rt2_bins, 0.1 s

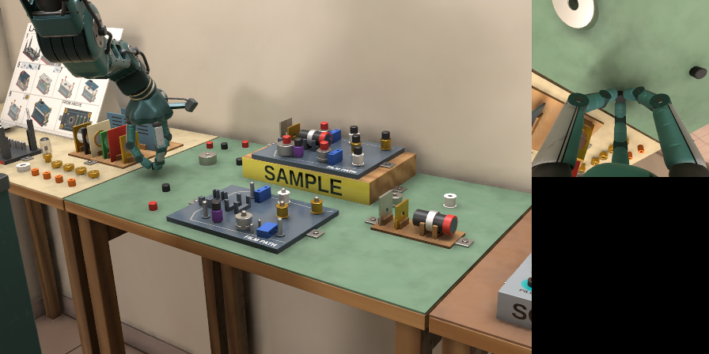R 566 192 26, 0 0 -100, -100 4 0, 11, tips 0 -14 152, 12 7 153, -12 7 152. Base. Camera -523 -674 480, 82 45 -35, 46 -89 -6

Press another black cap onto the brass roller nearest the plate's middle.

0 123 114 132 128 128 120 255 128 128 128 128 128 128 127 128 128 128 128 128
